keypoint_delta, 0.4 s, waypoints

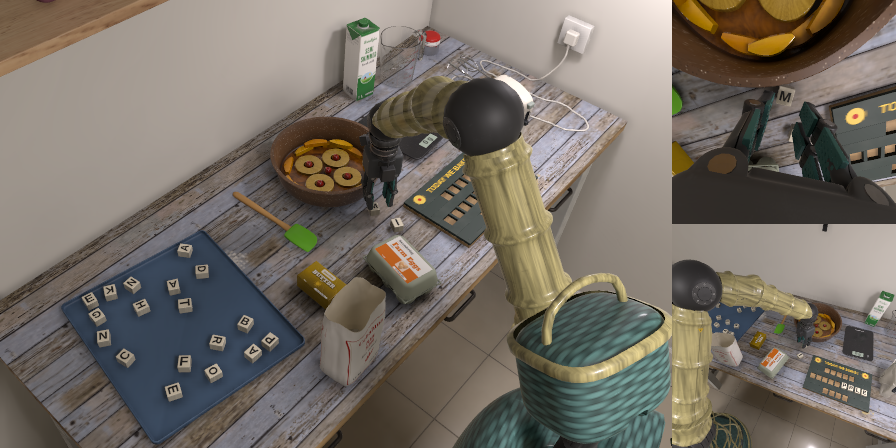R 148 1148 1146, 0 100 0, 97 0 24, 36. Base. Camera 1217, 3 74 68, 100 -4 0

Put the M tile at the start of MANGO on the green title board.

R500540500500499496499500500 B500500500
